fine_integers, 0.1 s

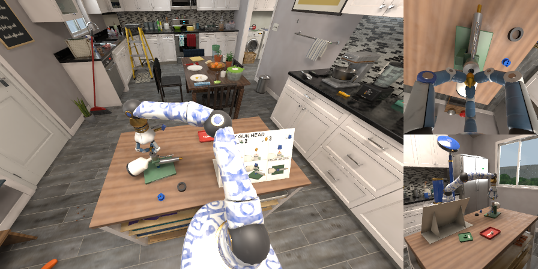R 492 318 197, 0 0 -100, -99 16 0, 16, tips 0 -18 132, 14 7 131, -13 6 131. Base. Head -10 45. Camera 20 137 745, 70 -12 -71, -17 -98 0
49230,31778,19735,-20395,23874,-66,1562,0,-1750,13163,1381,734,13144,-1281,633,13145,0,0,0,-1737,7867

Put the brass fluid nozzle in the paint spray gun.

49238,31783,19636,-20385,23875,-65,89,0,-1153,12782,780,246,12661,-636,196,12680,-1,19,0,-1734,7866
